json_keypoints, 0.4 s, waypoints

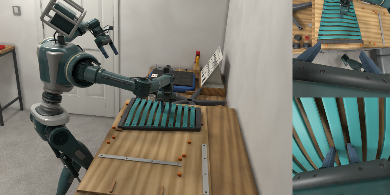R 513 -345 855, 0 0 -100, 70 -71 0, 33. L 323 -36 1160, 26 -54 -80, -86 -51 7, 110. Base. Camera -603 -1615 1641, 56 74 -38, 80 -60 3
{"right": {"points": [513.1, -344.9, 974.6, 494.3, -325.7, 854.7, 531.8, -363.6, 854.6]}, "left": {"points": [291.8, 28.9, 1256.1, 266.8, -69.2, 1164.6, 378.7, -3.5, 1155.9]}, "base": [0.0, 0.0, 0.000]}

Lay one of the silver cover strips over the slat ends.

{"right": {"points": [507.5, -349.1, 1001.7, 490.0, -330.6, 881.8, 524.5, -367.5, 881.7]}, "left": {"points": [292.0, 28.8, 1255.8, 267.0, -69.3, 1164.3, 378.8, -3.5, 1155.6]}}
